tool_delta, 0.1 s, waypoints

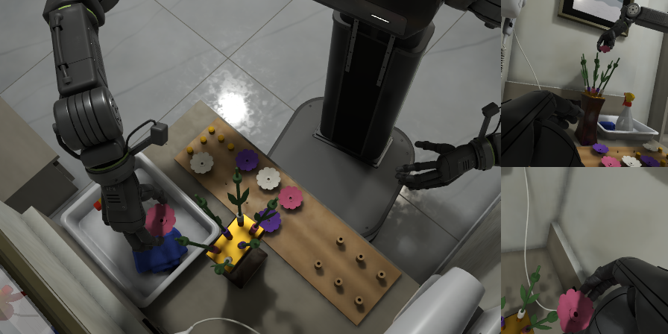R -188 762 234, 29 95 10, -9 13 -99, 48, tips 14 11 105, 18 71 106, 3 71 106, -8 33 56, -18 33 50. L 254 987 419, -82 47 33, 53 40 75, 81, tips 13 11 103, 17 -89 104, 3 -90 106, -11 -90 102, -24 -88 86. Base. Camera 1912, -6 92 38, 100 6 0

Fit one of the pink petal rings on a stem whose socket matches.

R499517518498498501485t500503500i500499500m500499500r500500500l500500500 L500501500500500500500t500501500i500500500m500500500l500500500 B500500500
